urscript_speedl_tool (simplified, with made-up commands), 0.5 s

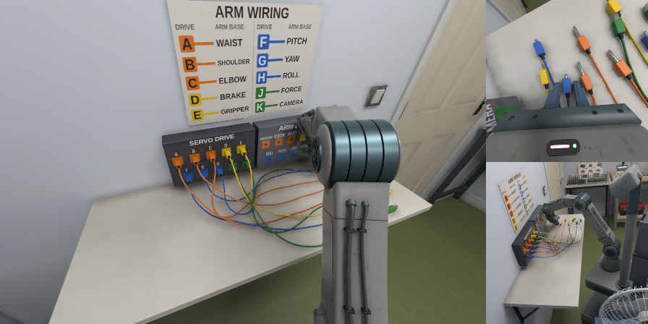R 326 446 574, 50 86 3, -3 5 -100, 26. Base. Head 6 36. Camera 464, 0 58 81, 100 0 0

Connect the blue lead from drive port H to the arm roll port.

speedl(in_tool([0.006, 0.000, -0.010, 0.00, 0.00, 0.00]), a=5)
rq_move(255)
set_base([0.000, 0.000, 0.000])
set_head([0.00, 0.00])
